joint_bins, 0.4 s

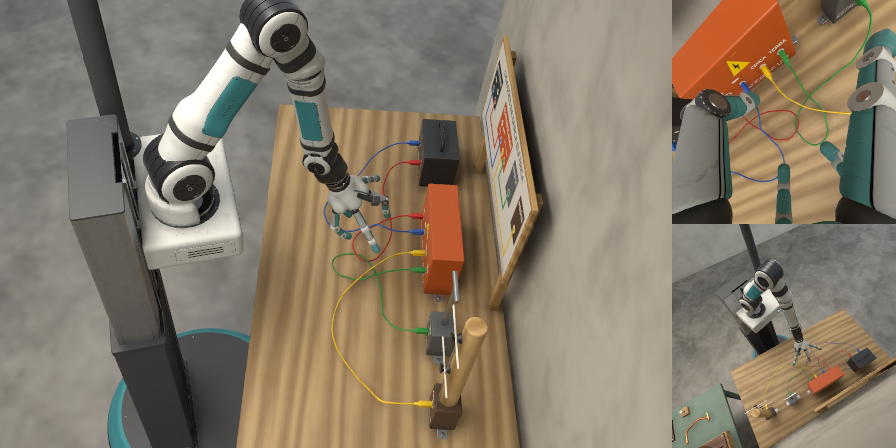R joints -14 31 140 -138 20 -14, 486 44 191, 45 -13 -88, -85 24 -47, 98, tips 0 -57 147, 112 -36 130, 34 46 147, -34 46 147, -112 -36 129. Torso joints 874. Base. Camera 85 -1006 1600, 18 59 -79, 97 -24 5

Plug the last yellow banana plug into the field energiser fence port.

done
